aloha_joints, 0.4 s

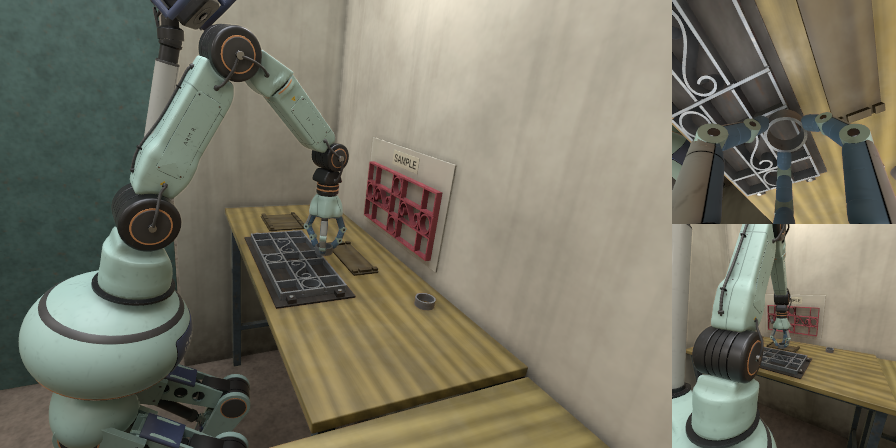R joints -24 10 114 -8 45 72, 377 169 73, 0 -1 -100, 74 -67 0, 42, tips 0 -27 146, 26 15 146, -26 15 146. Torso joints 105. Base. Camera 209 -833 507, 18 92 -34, 98 -17 8
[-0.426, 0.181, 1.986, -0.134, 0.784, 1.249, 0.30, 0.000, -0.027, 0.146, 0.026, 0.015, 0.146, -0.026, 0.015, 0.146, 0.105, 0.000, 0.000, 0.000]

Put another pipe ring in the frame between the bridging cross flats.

[-0.526, 0.201, 2.029, -0.159, 0.733, 1.372, 0.19, 0.000, -0.003, 0.134, -0.004, -0.002, 0.128, 0.004, -0.002, 0.128, 0.105, 0.000, 0.000, 0.000]
